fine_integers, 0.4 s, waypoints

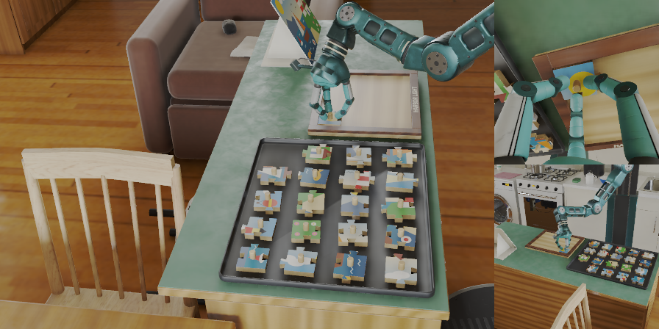R 474 -315 42, 0 0 -100, -81 -59 0, 23, tips 0 -20 152, 17 10 152, -17 10 152. Base. Camera 618 1096 879, 5 -82 -57, -100 0 -7
47381,-31455,4245,27990,-14236,-39,2258,0,-1993,15225,1705,985,15238,-1658,957,15228,0,0,0

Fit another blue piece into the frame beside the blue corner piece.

47985,-30749,6570,28054,-14121,-53,2257,0,-2004,15224,1656,925,15239,-1633,954,15227,-1,0,-4
